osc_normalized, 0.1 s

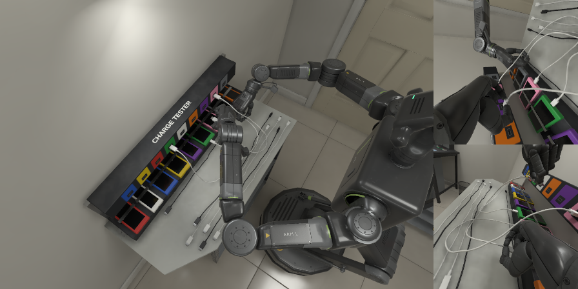R 542 -66 59, -19 18 -96, 30 95 12, 0, tips 18 39 105, 20 53 108, 7 45 62, -10 42 56, -22 41 51. L 594 83 197, 70 0 -71, 1 100 1, 4, tips 17 -33 106, 18 -60 108, 7 -45 63, -10 -43 55, -22 -42 50. Base. Camera 268 551 1049, 27 -39 -88, -83 -56 -1

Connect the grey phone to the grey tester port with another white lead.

[0.000, 0.000, 0.000, 0.000, 0.000, 0.000, 1.00, 0.000, 0.000, 0.000, 0.000, 0.000, 0.000, 0.000, 0.000, 0.000, 0.000, 0.000, 0.000, 0.000, 0.000, 0.000, 0.000, 0.000, 0.000, 0.000, 0.000, 0.000, 1.00, -0.005, 0.019, 0.007, -0.006, -0.018, 0.012, 0.000, 0.000, 0.000, 0.000, 0.000, 0.000, 0.000, 0.000, 0.000, 0.000, 0.000, 0.000]
